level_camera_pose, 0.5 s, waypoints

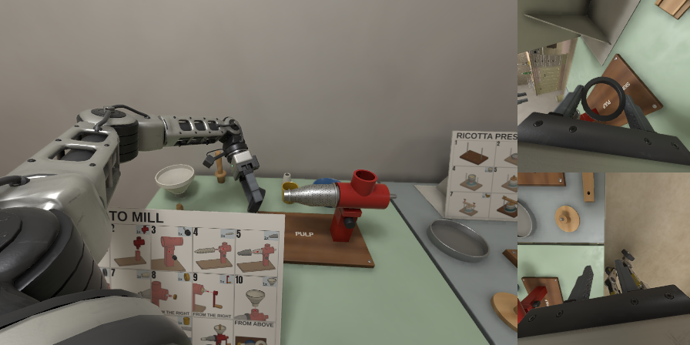R 464 257 64, 0 100 0, 18 0 -98, 41. L -11 372 425, 37 68 -64, -21 73 65, 71. Base. Head 41 34. Camera 499, 0 56 83, 100 0 0
R616564266500600500518500402041 L497593356537568436479573565071 B500500500 E500500

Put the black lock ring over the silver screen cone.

L510585352567536435503587550061
